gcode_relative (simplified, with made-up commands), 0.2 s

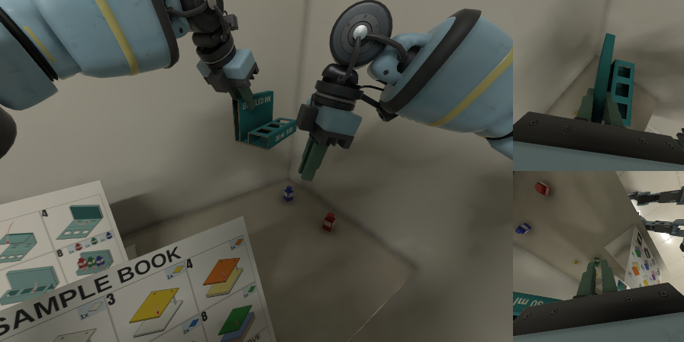R 496 -116 322, 0 21 -98, -100 0 0, 12. L 673 -5 412, 50 -37 -79, -59 -81 0, 18. Base. Head -3 30. Camera 190 -5 503, 86 -4 -50, -5 -100 0

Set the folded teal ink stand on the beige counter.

T2 G91 G1 X0.0 Y0.0 Z0.0 A0.0 B0.0 C0.0 S14.6
M100 (base) -0.6 0.0 0.0
